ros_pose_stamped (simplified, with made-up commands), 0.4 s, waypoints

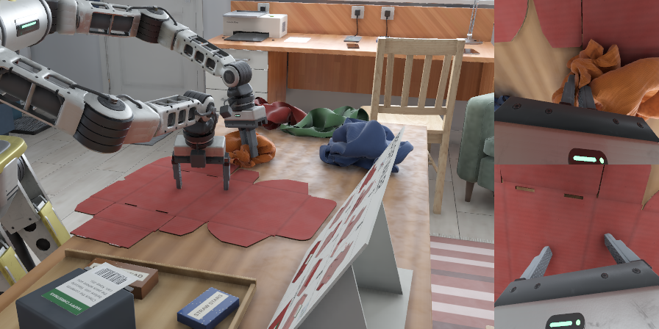R 450 65 17, 1 26 -97, 100 -4 0, 100. L 562 248 32, 19 -8 -98, -74 64 -19, 9. Base. Camera 579 -1168 534, -2 93 -35, 100 2 1
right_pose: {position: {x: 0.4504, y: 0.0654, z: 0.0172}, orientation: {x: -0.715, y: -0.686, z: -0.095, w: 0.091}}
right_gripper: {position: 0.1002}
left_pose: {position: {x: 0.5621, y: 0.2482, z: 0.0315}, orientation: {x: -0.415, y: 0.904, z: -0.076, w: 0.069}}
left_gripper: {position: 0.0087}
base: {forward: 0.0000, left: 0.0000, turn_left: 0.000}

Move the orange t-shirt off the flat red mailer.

right_pose: {position: {x: 0.4509, y: 0.0657, z: 0.0162}, orientation: {x: -0.713, y: -0.689, z: -0.094, w: 0.091}}
left_pose: {position: {x: 0.5580, y: 0.2515, z: 0.0268}, orientation: {x: -0.417, y: 0.904, z: -0.070, w: 0.064}}
left_gripper: {position: 0.0062}
